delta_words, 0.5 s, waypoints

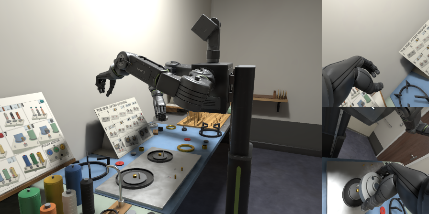R 4 331 1264, -1 100 -2, 24 -1 -97, 75, tips 12 -6 104, 17 82 106, 3 82 106, -10 79 102, -23 78 90. L -237 155 1014, -28 94 20, 76 35 -55, 22, tips 13 -22 104, 20 -56 105, 5 -56 105, -8 -34 55, -18 -33 50. Base. Camera 555, 0 21 98, 100 0 0

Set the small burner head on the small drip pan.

R left 3 down 115 near 50 ccw 1 close 15t499512502i499493501m500496499r500498500l500500500 L right 0 tipaway 0 close 1t500500500m500500499r500500500l500500500 B500500500
